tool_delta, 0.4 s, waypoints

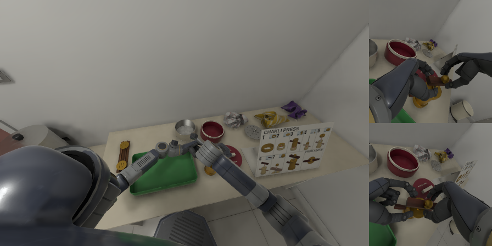R 159 586 281, 0 100 0, 77 0 64, 34, tips 15 23 124, 24 71 125, 6 73 125, -10 42 58, -22 41 52. L 115 608 307, 83 30 -47, -49 0 -87, 39, tips 15 -20 124, 24 -74 125, 6 -74 125, -10 -40 66, -22 -39 60. Base. Head 20 49. Camera 760, 0 75 66, 100 0 0

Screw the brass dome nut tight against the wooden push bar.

R500500498500500499506t500496500i500503500m500502500r500499505l501497506 L500500500500500500501t500500500i500499500m500499500l500500500 B500500500
